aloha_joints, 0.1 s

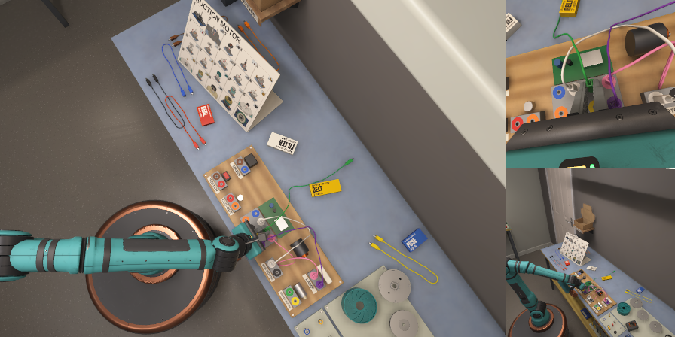R joints 55 -20 135 36 35 123, 398 -354 52, 59 -26 -77, -39 -92 1, 11. Base. Camera 328 -370 1268, 18 14 -97, 57 -82 -1
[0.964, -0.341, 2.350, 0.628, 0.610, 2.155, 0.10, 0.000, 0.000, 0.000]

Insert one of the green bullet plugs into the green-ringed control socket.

[0.962, -0.341, 2.350, 0.625, 0.610, 2.159, 0.22, 0.000, 0.000, 0.000]
